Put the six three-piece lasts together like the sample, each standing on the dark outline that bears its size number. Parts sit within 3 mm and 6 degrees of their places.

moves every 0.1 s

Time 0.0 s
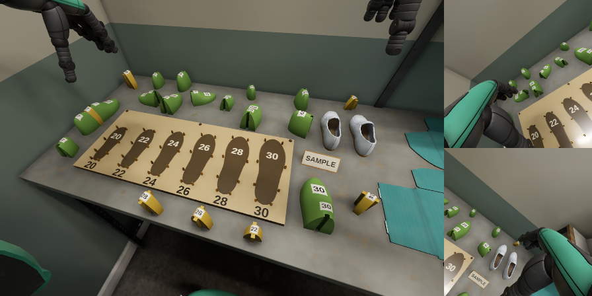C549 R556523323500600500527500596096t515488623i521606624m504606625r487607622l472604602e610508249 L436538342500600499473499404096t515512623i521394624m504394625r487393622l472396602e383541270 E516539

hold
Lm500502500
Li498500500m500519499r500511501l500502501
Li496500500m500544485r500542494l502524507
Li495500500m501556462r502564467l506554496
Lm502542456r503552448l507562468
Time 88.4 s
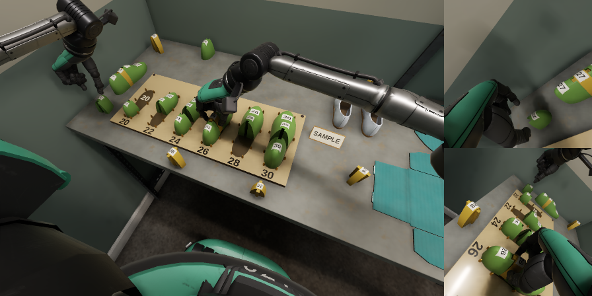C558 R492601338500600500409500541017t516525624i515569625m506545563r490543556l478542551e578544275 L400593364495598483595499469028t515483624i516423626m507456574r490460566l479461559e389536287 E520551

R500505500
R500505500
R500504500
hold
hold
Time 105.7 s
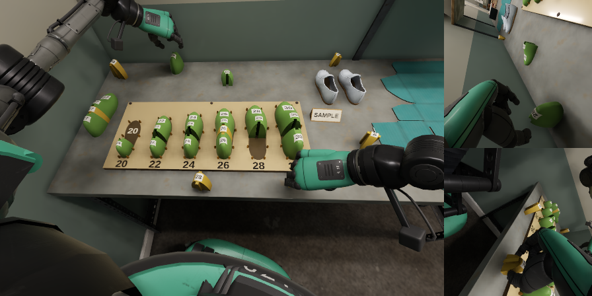C558 R542603292500594535400500499015t515525624i515566625m507544567r490541559l479540553e623541221 L454592412503586551400500506032t515485624i515421626m506456574r490460566l479461560e418545310 E520551

R494463501m500500497r500501498l500501498
R486458505
R472462510
R459472515500501500500m500501499r500501499l500501499
R450485519
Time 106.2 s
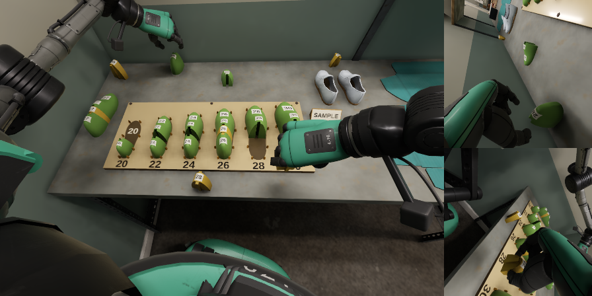C558 R529585297500594535400500500015t515525624i515566625m507544563r490542556l478541551e621537232 L454592412503586551400500506032t515485624i515421626m506456574r490460566l479461560e418545310 E520551

R446493520500501500500e473504558
R445498520500501500500e468503556
R445500520
R445500520501501500500
R445500520501501500500
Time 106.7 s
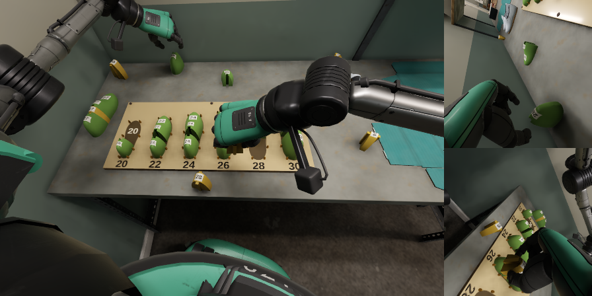C558 R502584307501594534400501501015t515525624i515566625m507545563r490542556l478542551e605539259 L454592412503586551400500506032t515485624i515421626m506456574r490460566l479461560e418545310 E520551

R445500520501502501500
R445500520
R446500520e450499530
R445500521501501500500
R446500521
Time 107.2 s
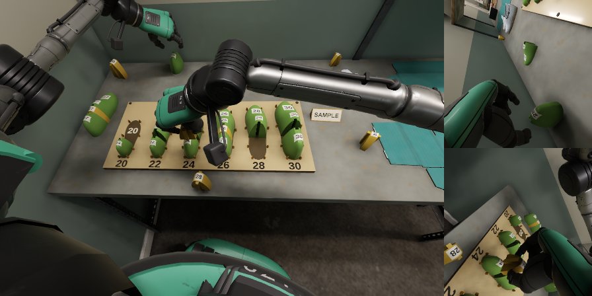C558 R474584318502594534400501504015t515525624i515566625m507545563r490542556l478542551e580540275 L454591412503586551400500506032t515485624i515421626m506456574r490460566l479461560e418545310 E520551

R447501520
R453504518501501501500
R460507515
R471511511
R481515507
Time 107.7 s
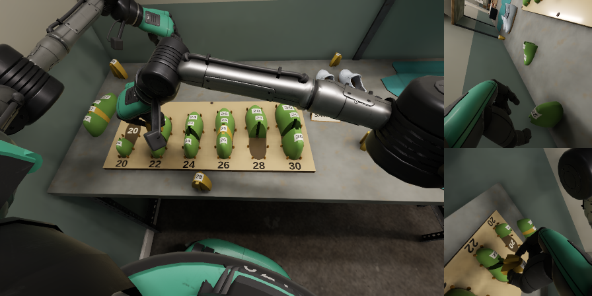C558 R454587325502594534400501505015t515525624i515566625m507545563r490542556l478542551e557541280 L454591412503586551400500506032t515485624i515421626m506456574r490460566l479461560e418545310 E520551

R491514505
hold
hold
hold
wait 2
R499501501
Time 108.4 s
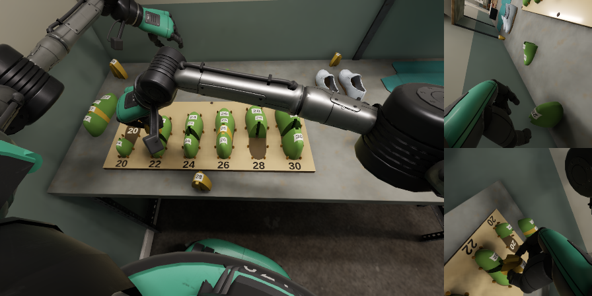C558 R453590326502594535400500504015t515525624i515566625m507545563r490542556l478542551e554543280 L454591412503586551400500506032t515485624i515421626m506456574r490460566l479461560e418545310 E520551

R498502502500500501500
R499504502
R500505501
R500505500
R500505500i503483495r499501500
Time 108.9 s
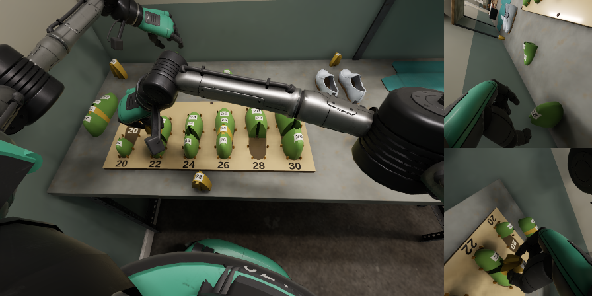C558 R452592327501594535400500505015t515525624i515566625m507545563r490542556l478542551e554544280 L454591412503586551400500506032t515485624i515421626m506456574r490460566l479461560e418545310 E520551

R500506499
R500506500
R500506500t503520494e499499500
R500505500
R500505500
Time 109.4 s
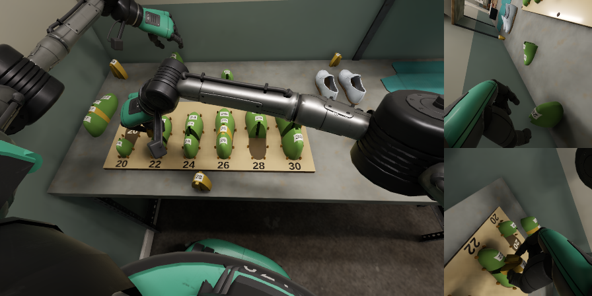C558 R452595327501594535400500504015t516525624i515566626m507545563r489543556l478542551e553544279 L454592412503586551400500506032t515485624i515421626m506456574r490460566l479461560e418545310 E520551

R500506499
R500506500
R500505500
R500505500
R500505499
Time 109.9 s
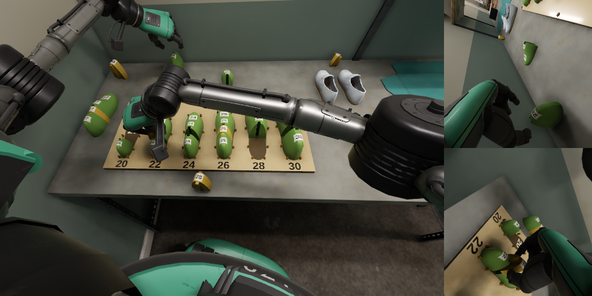C558 R452598327501594535400500504015t516526624i515566626m507545563r489543556l478542551e553546279 L454592412503586551400500506032t515485624i515421626m506456574r490460566l479461560e418545310 E520551

R500506500
R501506500
R500506500
R500505500499501500500e499508497
R500505500e498511496
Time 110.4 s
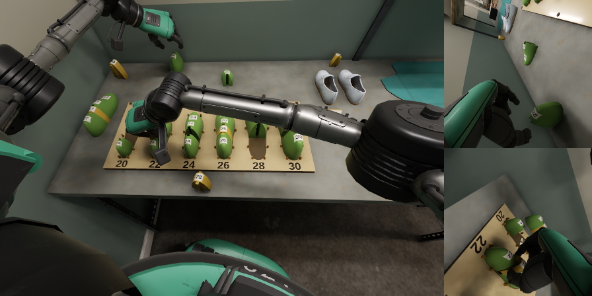C558 R452601327501594535400500504015t516526624i515566626m507545563r489543556l478542551e552548278 L454592412503586551400500506032t515485624i515421626m506456574r490460566l479461560e418545310 E520551

R500505500e499511496
R500505500
R500505499
R500505500
R500506500
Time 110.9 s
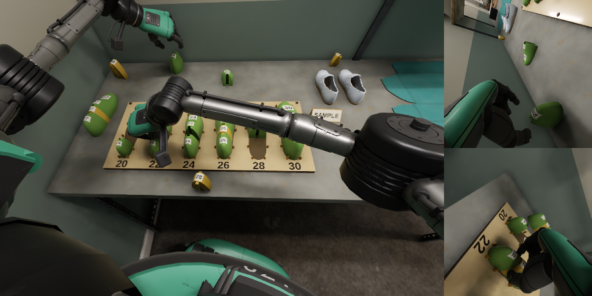C558 R452604327502594534400500505015t516526624i515566626m507545563r489543556l478542551e552551277 L454591412503586551400500506032t515485624i515421626m506456574r490460566l479461560e418545310 E520551

hold
Rt501519495
hold
hold
R500500500
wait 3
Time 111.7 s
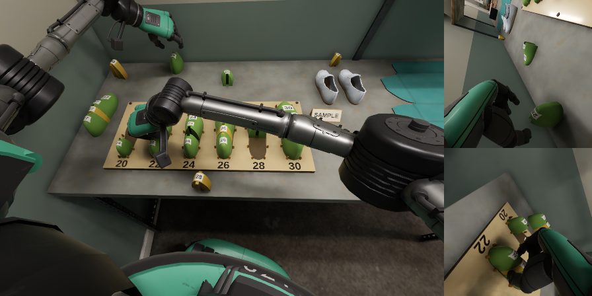C558 R452604327501594534400500505015t515525624i515566626m507545563r489543556l478542551e552551277 L454591412503586551400500506032t515485624i515421626m506456574r490460566l479461560e418545310 E520551

R500500500
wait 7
R500501500t502516496i502485496 L500509500500499500500
R501502500t501506499i501494499 L499519500
Rt500499500i500501500 L499527500
R501500500t500499500i500501500 L499526500t500497500i500503500
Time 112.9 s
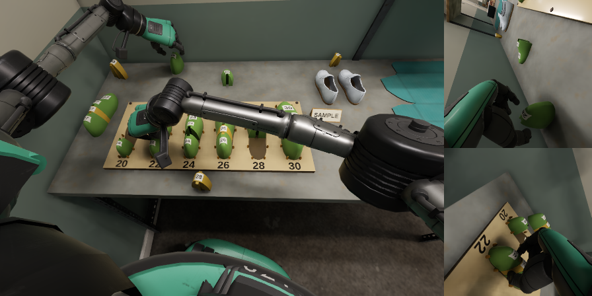C558 R452604327501594534400500505017t515524624i515568626m507545563r489543556l478542551e552552277 L453599412503586551400500505032t515485624i515421626m506456574r490460566l479461560e419547310 E520551

R500492500t500498500i500501500 L500522500t500491500i500509500
R501482500t500498500i500502500 L500516500t500488500i500512500
R504470500500503500500t500495500i500505500m500500501r500500501l500500501 L500509500t500489500i500513500
R510465499499506500500t500498500i500503500m500499505r500498503l500499504 Lt500490500i500506500
R525469499498512500500t500494500i500506500m500498507r501497504l501497504 Lt501496499i501506498r500500499l500500499
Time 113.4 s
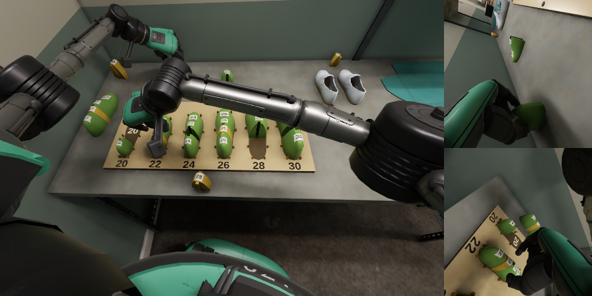C558 R455593327503594533401499511023t515520624i515572626m507544566r490542558l478541553e554548279 L453604412503586551400500505018t514476625i515431626m506456574r490460566l479461560e422550310 E520551

R542479500497516500500t500495500i500506499m500499508r500499505l501499504 Lt502488496i502514495m500500497r500500497l500500497
R553489501497520500500m500500506r500499503 Lt503480493i504523492l501500497
R554495500496520501500i500503500r500500502l500500502e543499492 Lt503479494i503522493m500500497r500500497
R552499499496521501500m500500502r500500502l500500502 Lt503478494i503522493m500500497r500500497l501499497
R551500500496521501500r500500502 Lm500500497
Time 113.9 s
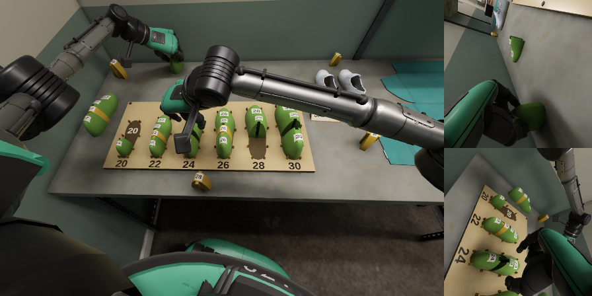C558 R480588326511596526410499543030t515516624i515579626m507543574r490541563l478540557e574546276 L453604412503586551400500505017t515476624i515433625m506456570r490460562l479460556e421549310 E520551

R550501500496521501500r500500502l500500502 Lm500500497r500500497
R549501500497521501500r500500502 L500499500m500500497r500499497l500500498
R548501500497521501500r500500502 L500493500
R547500500497520501500l501500501 L500484500m500500497r500499497l500499498
R547500499497520502500e527499482 L500472500
